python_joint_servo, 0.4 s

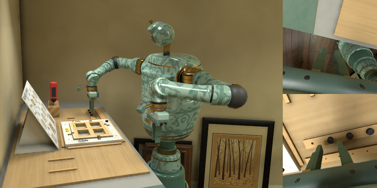R joints 101 86 -114 122 -126 89 21, 343 -407 951, 0 0 -100, -17 -98 0, 35. L joints 81 84 -73 123 -127 114 -8, 358 391 1045, 0 0 -100, -16 -99 0, 21. Torso joints 367. Base. Camera 925 1208 1450, -50 -84 -22, -86 50 5
right.servo_j([1.766, 1.497, -1.982, 2.128, -2.193, 1.551, 0.371])
right.gripper.move(0.035)
left.servo_j([1.411, 1.465, -1.275, 2.147, -2.222, 1.982, -0.133])
left.gripper.move(0.021)
torso.move(0.367)
base.move(0.000, 0.000, 0.000)

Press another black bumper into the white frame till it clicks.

right.servo_j([1.725, 1.479, -1.998, 2.104, -2.195, 1.487, 0.400])
left.servo_j([1.411, 1.464, -1.275, 2.147, -2.222, 1.983, -0.133])
